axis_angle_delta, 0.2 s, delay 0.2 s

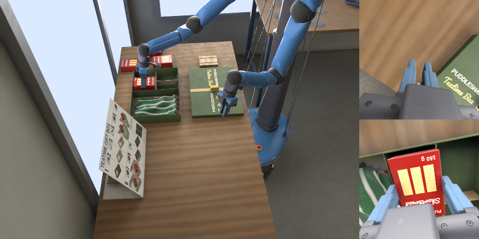R 716 -301 89, 12 -6 -99, -49 -87 -1, 82. L 504 216 142, 21 0 -98, 0 -100 0, 16. Base. Camera 1256 1113 1397, -32 -58 -75, -85 52 -4

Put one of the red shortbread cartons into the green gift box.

right position: -0.1 0.2 -2.1; gripper: 7.2
left position: 0.0 0.0 0.0
base: 0.0 0.0 0.0
